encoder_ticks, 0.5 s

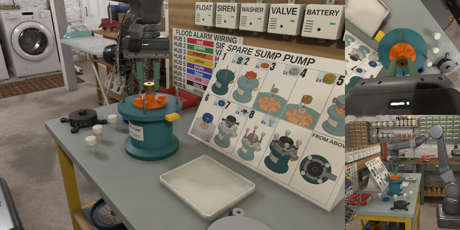R joints 8 24 75 0 81 125, 524 -131 184, 0 0 -100, -73 69 0, 27. Torso joints 382. Base. Camera 156 -691 396, 57 72 -41, 78 -62 -1
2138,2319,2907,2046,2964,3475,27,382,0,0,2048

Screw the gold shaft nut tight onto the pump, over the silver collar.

2135,2319,2905,2046,2968,3845,42,382,0,0,2048
